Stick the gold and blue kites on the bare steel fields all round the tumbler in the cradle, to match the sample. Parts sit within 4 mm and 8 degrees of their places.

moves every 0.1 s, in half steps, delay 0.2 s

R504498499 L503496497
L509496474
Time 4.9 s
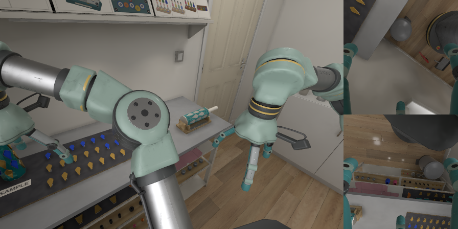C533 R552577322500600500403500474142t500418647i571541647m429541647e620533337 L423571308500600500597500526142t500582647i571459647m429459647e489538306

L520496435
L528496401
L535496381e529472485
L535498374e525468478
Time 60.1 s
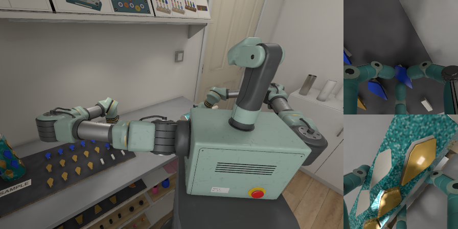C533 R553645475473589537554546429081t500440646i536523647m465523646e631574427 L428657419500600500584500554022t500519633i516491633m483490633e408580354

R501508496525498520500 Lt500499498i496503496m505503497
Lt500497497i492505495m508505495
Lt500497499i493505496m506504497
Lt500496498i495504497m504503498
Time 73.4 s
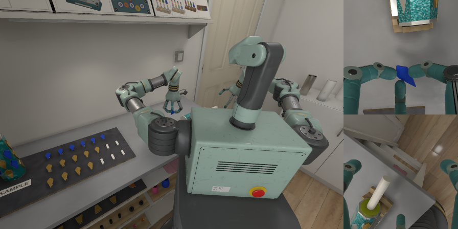C533 R612627509477593530556538427137t500423647i566538647m434538646e642568422 L511626461500600499585499448019t500522633i514492633m487492632e451582421

L652502575502548499500
L652510573502548499500
L640516568502546499500e682494522
Re487508506 L621528559504542499500e669504507
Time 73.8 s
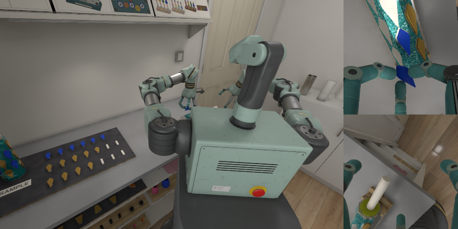C533 R612627509477593530556538427137t500423647i566538647m434538646e643568422 L536626474500600499568499427020t500521633i514492633m487492632e476579432

L588530542504532499500
L549520525504520499500
hold
hold
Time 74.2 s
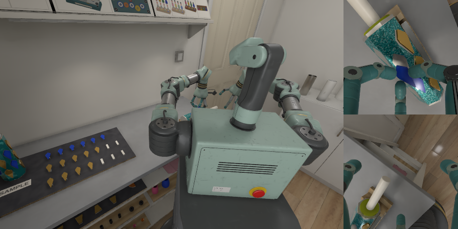C533 R612627509477593530556538427137t500423647i566538647m434538646e643568422 L555630483500600499550499413020t500521633i514492633m487492632e503578434

hold
hold
hold
hold
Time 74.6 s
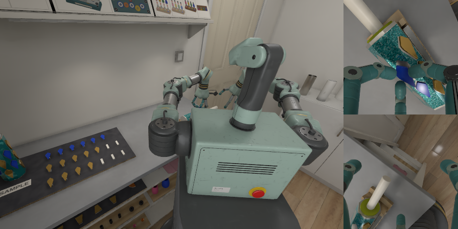C533 R612627509477593530556538427137t500423647i566538647m434538646e643568422 L557631484500600500548500412020t500521633i514492633m487492632e507578434

L496498495
hold
hold
hold
L496496495
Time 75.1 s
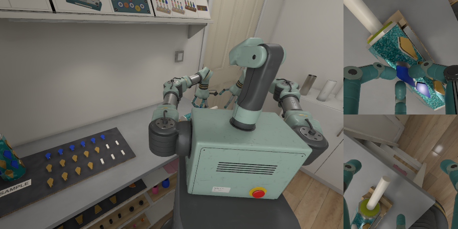C533 R612627509477593530556538427137t500423647i566538647m434538646e643568422 L557631484500600500548500412020t500521633i514492633m487492632e506578434

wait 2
L497510497498498501500
L497522497498496501500
L497530497
L497528497
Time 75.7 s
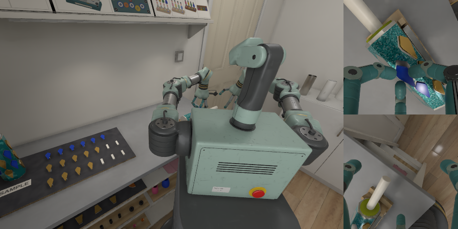C533 R612627509477593530556538427137t500423647i566538647m434538646e643568422 L556632484500600500548500412020t500521633i514492633m487492632e506578434

L496518495
L496508495
hold
hold
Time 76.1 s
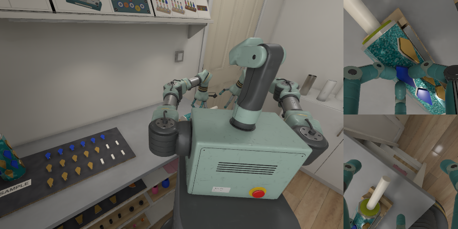C533 R612627509477593530556538427137t500423647i566538647m434538646e643568422 L556635484500600500549500413020t500521632i514492633m486492632e506581434

Lt500496498i498503498m501502499
L497502497t500500501i499500500m501500500
L497500497t500502500i501499500m499499500
L497496497t500503500i503499500m497499500
L497488497t500505500i504498500m496498500
R491494492499500498500 L494478495t500508500i511494500m491495500
R467488474496500495500 L479470486500496500500t500506501i510494500m491495500
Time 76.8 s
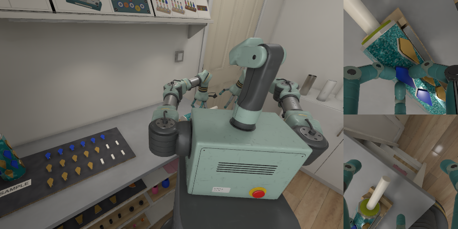C533 R612627509477593530556538427137t500423647i566538647m434538646e642568422 L556636484500600499550500413022t500523632i514491632m485491632e507581434

R434480455491500492500 L454466474500490500500t500503501
R399476437486500488500 L417468454500478500500i503498500
R377478425481500485500 L383472438500468500500
R365484420476500482500 L355480423499458498500
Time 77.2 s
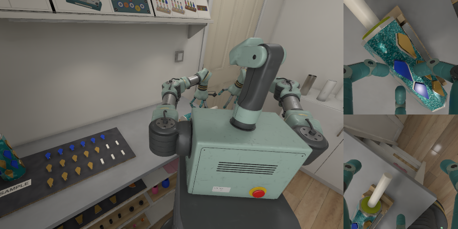C533 R608626507478593528557536426137t500423647i566538647m434538646e642566422 L554632483499600499551500414041t500530632i525485633m477486632e503579434

R362492419476500482500 L343486416499454498500e329530467
R360498419476500482500 L339492411500452500500
R361504421476500482500 L339498411498452501500m499500500
R363512422476500482500 L339500411498452501500
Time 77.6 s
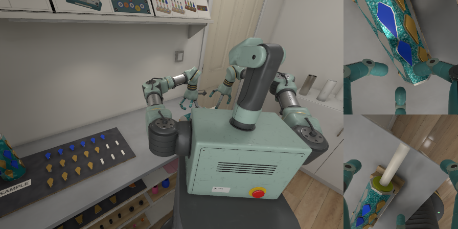C533 R588624494487598517560522423137t500423647i566538647m434538646e633559424 L534629472500600500567500426043t500530633i525485633m475485632e476580432

R366520424476500482500 L339502411498450501500
R381534432478500482500 L339506411498450501500e357524401
R401544442481500485500 L348506414498454501500e375520400
R436536461486500490500 L393506438498466501500
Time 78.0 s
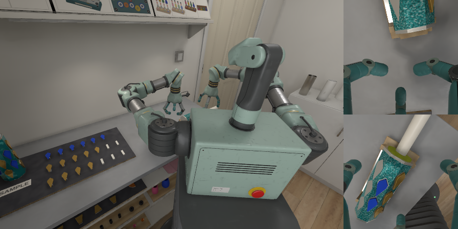C533 R566626482497600504561505421137t500423647i566538647m434538646e615557427 L508629458501600500585500447043t500530633i525485633m474485632e450584420

L443502465
L483498486
hold
hold
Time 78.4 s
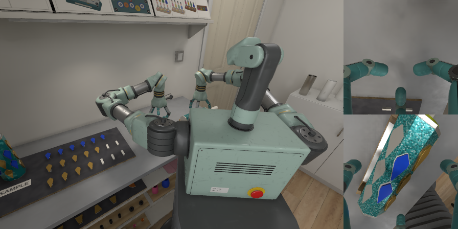C533 R552632474505600495561493421137t500423647i566538647m434538646e601560428 L488630447501600500594499466043t500530633i525485633m474485632e433587406

R501498496
hold
R501504496t500503500i496498500m504497500 L491498492501498502500
R502542499t500511500i490494500m511493500 L451502471501486502500
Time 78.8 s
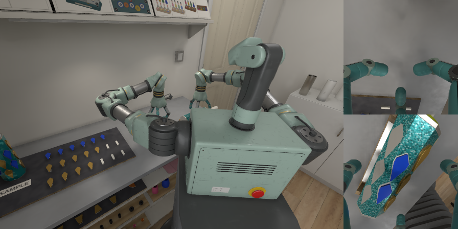C533 R553632474504600495561493421137t500423647i566538647m434538646e600560428 L487630447500600500594499466043t500530633i525485633m474485632e433587406

R502578499i490494500m511494500 L404508446500470500500
R502576499t500509500i490494500m511494500 L365512426500458500500
Rt500505499i490494500m511494500 L347516415500454500500
R501514498t500504499i490494500m511494500 L343516412500452500500
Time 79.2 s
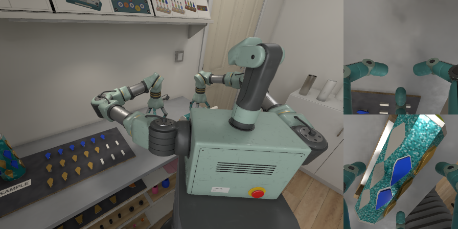C533 R553638474504600495561493421118t500433647i558533647m443533646e600564429 L481631444500600500596500472043t500530633i525485633m474485632e428587400

Rt500506500i490494500m510494500 L345520411500452500500
Rt500508500i496498500m504497500 L346522413501452502500
Rt500509500i496498500m500499500 L346526413501452502500
Rt500499500i499499500m501499500 L345532416501452502500
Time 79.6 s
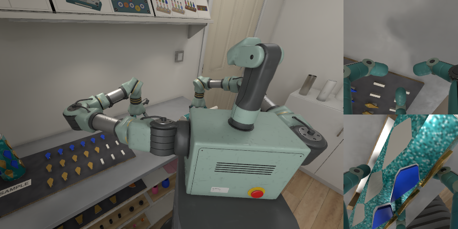C533 R552643474505600495561493421096t500439646i547527647m455526646e599568429 L456634430501600500600499499043t500530633i525485633m474485632e413585375

Rt500502501i494496500m507496500 L345538416500452500500
Rt500506501i490492499m512492499 L347546417500452500500
Rt500509500i489492498m513492498 L356556418500452500500
Rt500509500i492493499m508493499 L379570432501456502500
